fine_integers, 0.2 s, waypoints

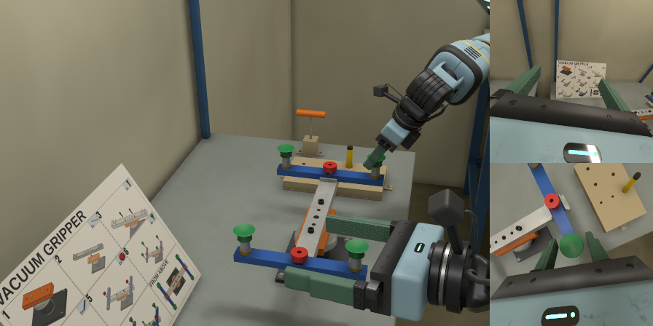R 481 -317 185, 49 -13 -86, -25 -97 0, 54. L 472 370 435, 98 -15 -8, -16 -98 -9, 110. Base. Camera 373 870 825, 29 -83 -48, -95 -31 -5
48148,-31694,18454,29463,-3663,8028,5358,47210,36969,43518,22569,-2839,21059,11000,0,0,0

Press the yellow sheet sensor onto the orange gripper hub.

48148,-31695,19455,29466,-3663,8015,5358,47215,36979,43512,22569,-2837,21059,11000,0,6,0
